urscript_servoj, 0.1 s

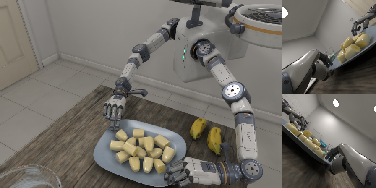R joints 71 -21 -86 38 7 6 59, 520 342 793, 36 66 -66, 22 62 75, 11, tips 16 34 124, 23 60 125, 6 60 126, -10 41 66, -21 39 60. L joints 60 84 -99 28 33 77 65, 401 608 797, 72 -15 -68, -63 27 -73, 10, tips 16 -34 124, 24 -59 125, 6 -60 125, -10 -40 66, -21 -39 59. Torso joints 361. Camera 589 928 1390, -23 -77 -60, -96 28 0
servoj([1.2462, -0.3647, -1.4993, 0.6609, 0.1246, 0.1102, 1.0246]) # right
rq_move(227) # right
set_thumb([0.016, 0.034, 0.124]) # right
set_index([0.023, 0.060, 0.125]) # right
set_middle([0.006, 0.060, 0.126]) # right
set_ring([-0.010, 0.041, 0.066]) # right
set_little([-0.021, 0.039, 0.060]) # right
servoj([1.0407, 1.4730, -1.7333, 0.4938, 0.5750, 1.3475, 1.1347]) # left
rq_move(227) # left
set_thumb([0.016, -0.034, 0.124]) # left
set_index([0.024, -0.059, 0.125]) # left
set_middle([0.006, -0.060, 0.125]) # left
set_ring([-0.010, -0.040, 0.066]) # left
set_little([-0.021, -0.039, 0.059]) # left
set_torso([0.361])

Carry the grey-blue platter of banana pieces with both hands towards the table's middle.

servoj([1.2483, -0.3626, -1.4975, 0.6744, 0.1257, 0.1024, 1.0260]) # right
rq_move(254) # right
set_thumb([0.018, 0.043, 0.121]) # right
set_index([0.024, 0.059, 0.125]) # right
set_middle([0.006, 0.059, 0.125]) # right
set_little([-0.021, 0.039, 0.059]) # right
servoj([1.0479, 1.4849, -1.7307, 0.5141, 0.5685, 1.3377, 1.1330]) # left
rq_move(255) # left
set_thumb([0.019, -0.045, 0.121]) # left
set_index([0.024, -0.060, 0.125]) # left
